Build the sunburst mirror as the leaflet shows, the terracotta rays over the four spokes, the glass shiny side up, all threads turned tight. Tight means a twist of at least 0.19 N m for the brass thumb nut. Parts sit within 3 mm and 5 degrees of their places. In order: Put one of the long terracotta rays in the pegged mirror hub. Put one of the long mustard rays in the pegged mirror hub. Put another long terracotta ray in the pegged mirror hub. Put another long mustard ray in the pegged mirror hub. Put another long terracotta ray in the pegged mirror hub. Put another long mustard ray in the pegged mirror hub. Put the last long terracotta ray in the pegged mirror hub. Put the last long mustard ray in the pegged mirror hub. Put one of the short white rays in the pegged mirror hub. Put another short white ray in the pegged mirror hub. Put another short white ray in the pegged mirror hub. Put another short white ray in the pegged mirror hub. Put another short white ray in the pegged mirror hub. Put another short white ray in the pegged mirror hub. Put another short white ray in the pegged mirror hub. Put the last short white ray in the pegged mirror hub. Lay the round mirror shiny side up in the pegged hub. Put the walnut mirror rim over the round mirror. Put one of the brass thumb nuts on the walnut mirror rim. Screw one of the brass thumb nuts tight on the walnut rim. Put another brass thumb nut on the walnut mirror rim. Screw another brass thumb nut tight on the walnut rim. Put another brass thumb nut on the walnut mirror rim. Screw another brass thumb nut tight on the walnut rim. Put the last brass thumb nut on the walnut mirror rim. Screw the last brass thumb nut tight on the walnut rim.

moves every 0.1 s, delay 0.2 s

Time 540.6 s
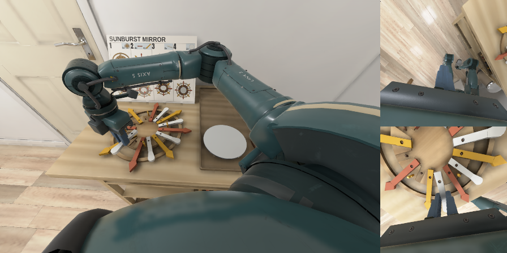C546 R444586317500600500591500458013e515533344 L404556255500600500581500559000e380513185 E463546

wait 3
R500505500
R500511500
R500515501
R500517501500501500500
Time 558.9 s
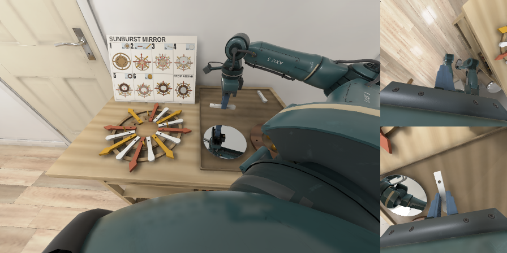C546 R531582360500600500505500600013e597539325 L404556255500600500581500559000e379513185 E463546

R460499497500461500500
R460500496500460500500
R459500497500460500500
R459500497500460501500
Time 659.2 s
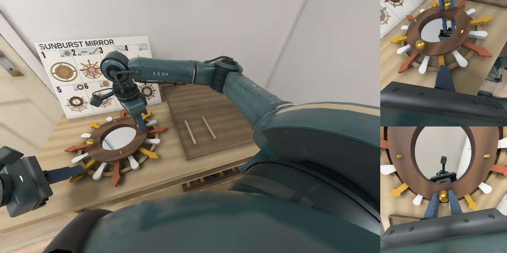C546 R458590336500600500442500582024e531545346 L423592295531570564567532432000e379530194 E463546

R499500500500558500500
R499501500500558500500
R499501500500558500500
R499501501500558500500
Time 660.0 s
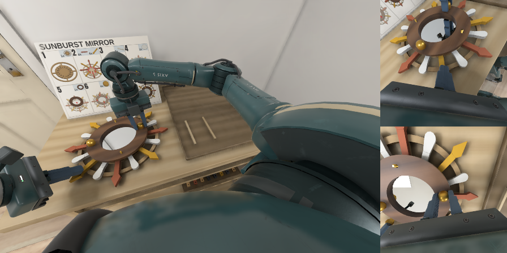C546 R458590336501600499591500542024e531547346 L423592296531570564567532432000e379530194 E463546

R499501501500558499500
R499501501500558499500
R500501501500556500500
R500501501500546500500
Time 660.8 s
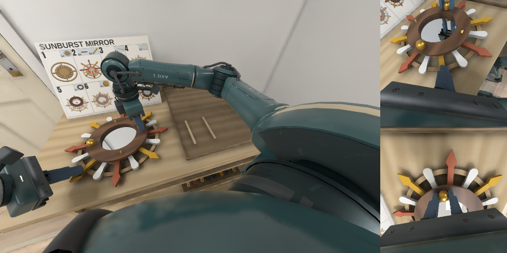C546 R458590336501600499549499413024e531549346 L423592296532570564567532432000e379530194 E463546

R500500500500488500510
R500500501500474500508
R499500501500459500500
R499500500500448500500
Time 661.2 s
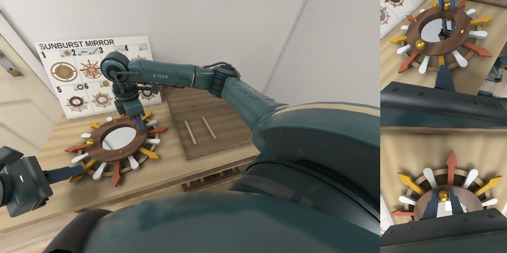C546 R458590336501600499558499419031e531549346 L423592296532570564567532432000e379530194 E463546

R500500499500443500500
R500501500500442500500
R500501501500442500500
R500500500499443500500
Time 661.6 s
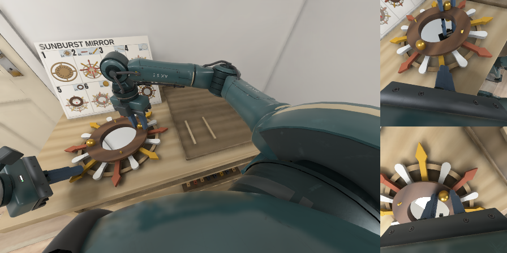C546 R458590336501600500599499483032e531548346 L423592295532570564567532432000e379530194 E463546

R500500500499443500500
R499500500500442501500
R500500500500442501500
R500500500500442500500
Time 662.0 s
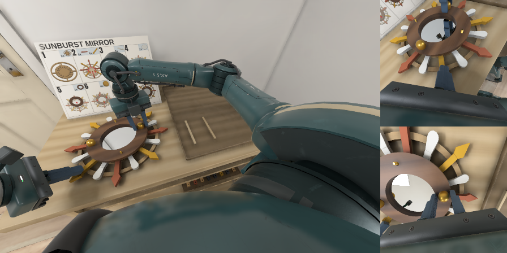C546 R458590336501600499576500565032e531547346 L423592295532570564567532432000e379530194 E463546

R500500500500442500500
R499500500500443500500
R499500500500443500500
R499501500499442500500
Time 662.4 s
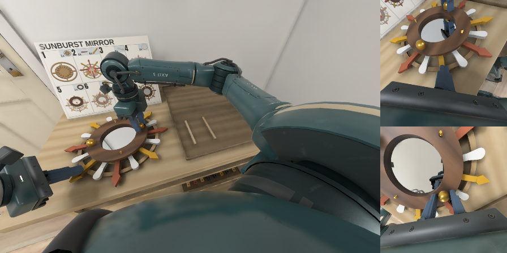C546 R458590336501600500499500600032e531546346 L423592295532570564567532432000e379530194 E463546

R500501500499442500500
R500500500500442500500
R500500500500442501500
R500500500499443500500
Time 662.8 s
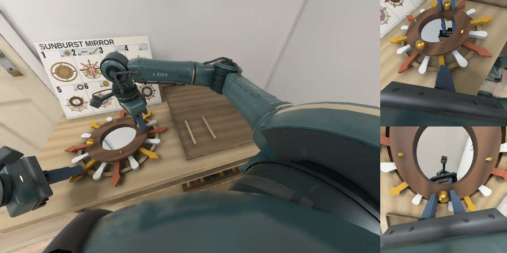C546 R457590336501600500423501563032e531546346 L423592295532570564567532432000e379530194 E463546

R500500501500443500500e500496500
R500500501500442500500
R500501500500442500500
R500501500500442500500
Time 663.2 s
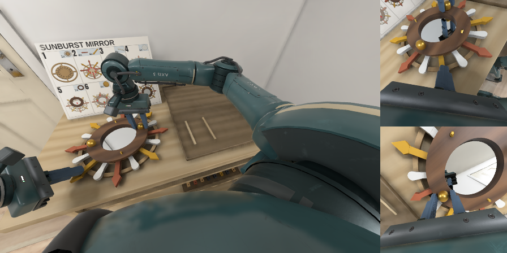C546 R457591336500600500402500481032e531545346 L423592295532570564567532432000e379530194 E463546

R500500500500442500500
R500500500499445500486
R499500500499455500500
R499500500500469500500
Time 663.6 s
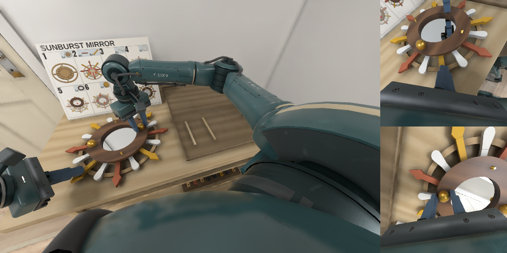C546 R458592336501600500451500413032e531545346 L423593296532570564567532432000e379530194 E463546

R499500500500494500500
R500500500500519500500
R500500500501540500492
R500500500501552500500
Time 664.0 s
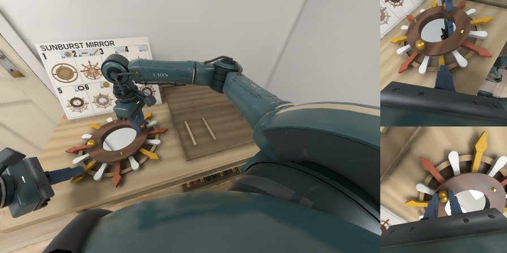C546 R458591336501600499478499402024e531545346 L423593295532570564567532432000e379530194 E463546

R499500500500557500500
R499500500500558500500
R499500500500558500500
R499500500500558500500
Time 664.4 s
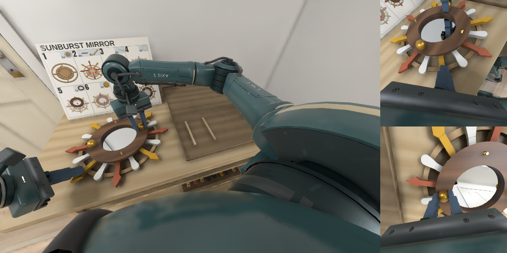C546 R458591336501600499416500446024e531546346 L423593295532570564567532432000e379530194 E463546

R499500500500558500500
R499500500500558499500
R499500500500558499500e498498500
R499500500500558500500
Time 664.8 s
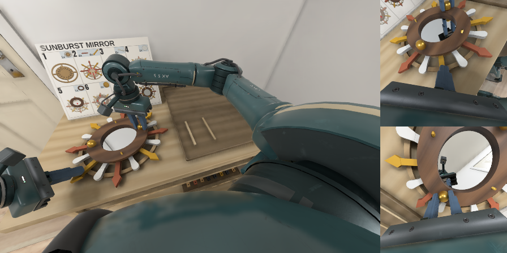C546 R458592336500600499405500531024e531547346 L423593295531570564567532432000e379530194 E463546

R499500500500558500500
R499500500500558500500 L500503499
R499500500500558500500
R499500500500557499500
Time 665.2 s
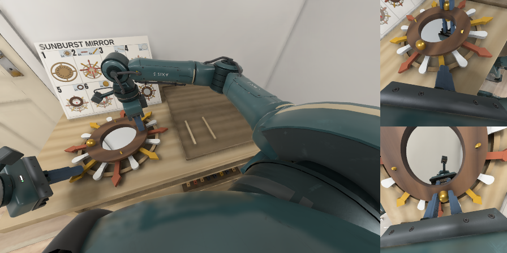C546 R458591336500600499463501593024e531546346 L423592295531570564567532432000e379530194 E463546

R499500500500557499500 L500504499
R499500500501558500500
R499500500501558500500
R499500500500558500500
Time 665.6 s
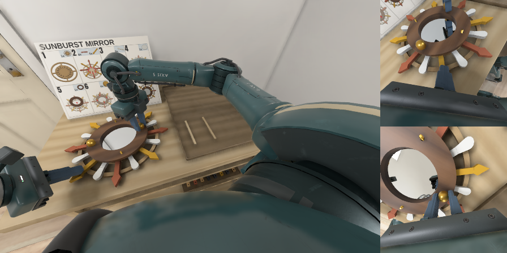C546 R458591336501600499547500588024e531546346 L423592295531570564567532432000e379530194 E463546

R499500500500558500500
R499500500500558500500
R499500500500558499500
R499500500500558499500
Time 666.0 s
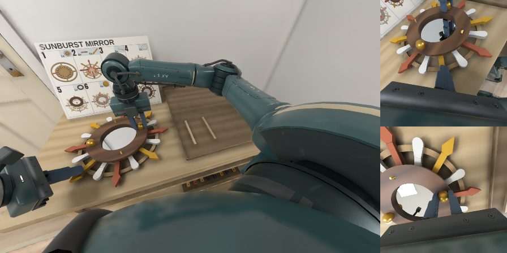C546 R458591336500600499598500520024e531547346 L423592295531570564567532432000e379530194 E463546

R499500500501558500500
R499500500501556500500
R499500500500546500500
R499500500500534500500
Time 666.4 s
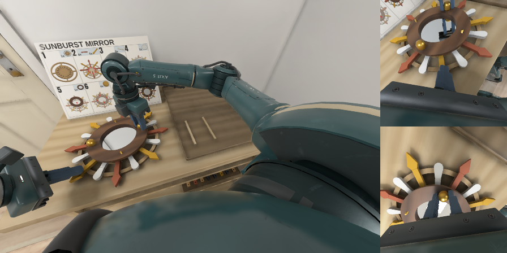C546 R458591336501600500579499438024e531549346 L423592295531570564567532432000e379530194 E463546

R499500500500518500500
R499500500499506500500
hold
hold
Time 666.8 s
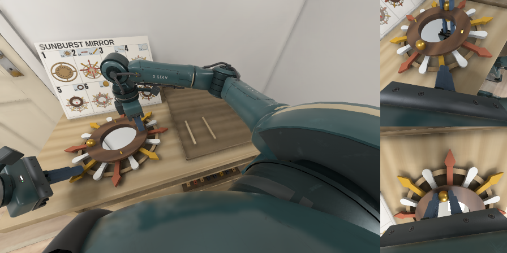C546 R458591336501600500547499412024e530549346 L423592295531570564567532432000e379530194 E463546

R500500500500488500510
R500500500500473500508
R500500501500459500500
R500501501499448500500
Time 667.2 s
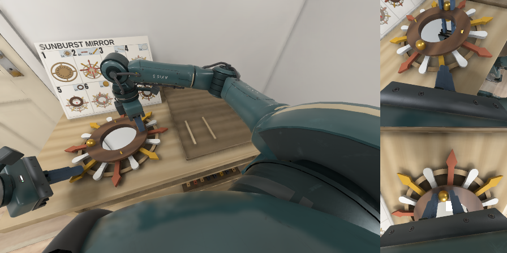C546 R458591336501600500558499418033e530549346 L423592295532570564567532432000e379530194 E463546

R500501500499443500500
R500500500500442500500
R500500500500442501500
R500500500499442500500
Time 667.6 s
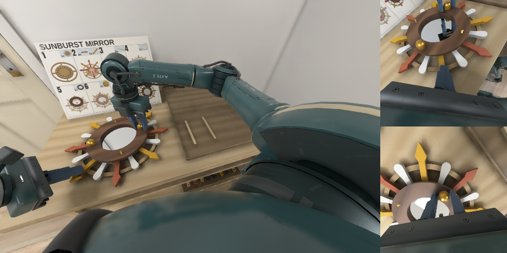C546 R458591336501600500598499483032e531548346 L423592295532570564567532432000e379530194 E463546

R500500500500441500500
R499500500500441500500
R500500501500442500500
R500500500500442500500
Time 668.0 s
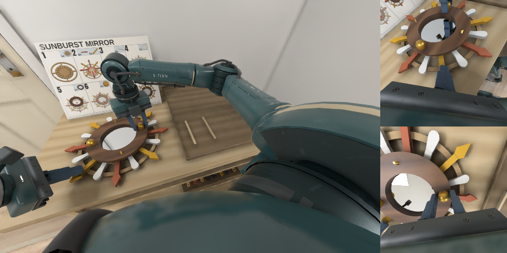C546 R458591336501600500575500566032e531547346 L423592295532570564567532432000e379530194 E463546

R500501500499442501500
R499501500499442501500
R499500500500442500500
R500500500500442500500
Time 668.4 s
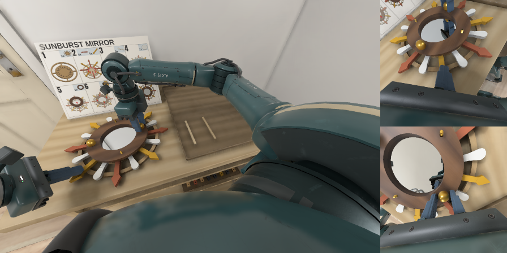C546 R458591336500600499498501600032e531547346 L423592296532570564567532432000e379530194 E463546

R500500500500442500500
R500500500500442500500
R500500500500442500500
R500501500499442500500
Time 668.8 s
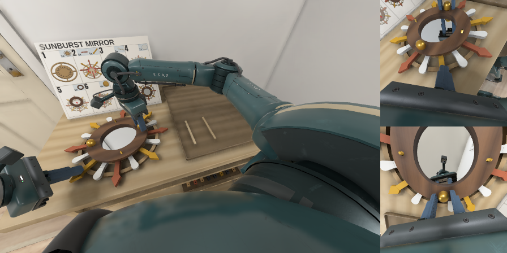C546 R458591336500600500421500562032e531546346 L423592295532570564567532432000e379530194 E463546

R500500500499442500500
R499500500500442500500
R499500501500442500500
R500500501500443500486
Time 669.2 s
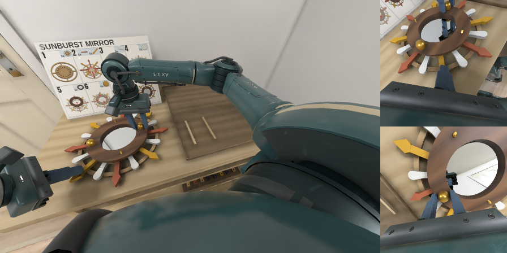C546 R458591336501600499402500479032e531545346 L423592295532570564567532432000e379530194 E463546

R500500500500454501500
R500500500500469500500
R500500500500491500500
R500500500500513500500
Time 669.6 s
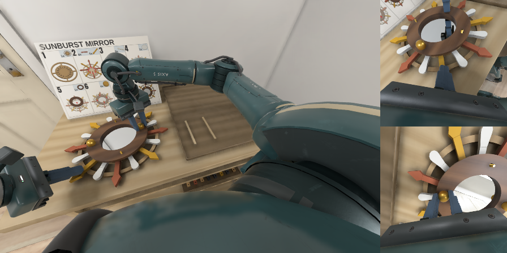C546 R458591336500600500443500418024e531545346 L423592295532570564567532432000e379530194 E463546

R500500500500529500492
R499500500500539500500e499497500
R499500500500543500500
R500500500500543500500
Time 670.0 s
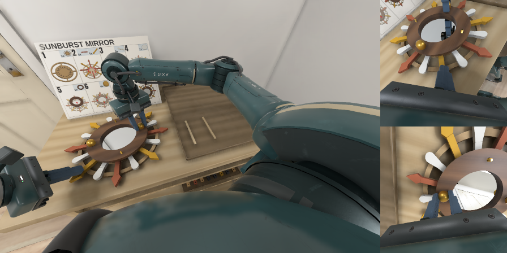C546 R458591336500600500425500434024e531545346 L423592295532570564567532432000e379530194 E463546

R500500500500543500500
R500500500500544500500
R499500500500544500500 L500503499
R499500500500543500500
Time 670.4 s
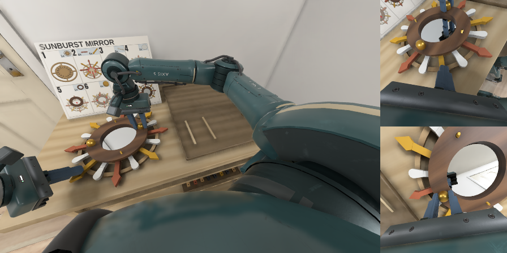C546 R458591336500600500400500492024e532545346 L423592295532570564567532432000e379530194 E463546

R499500500500543500500 L500504499
R499500500500544500500
R499500500500544499500
R499500500500543500500
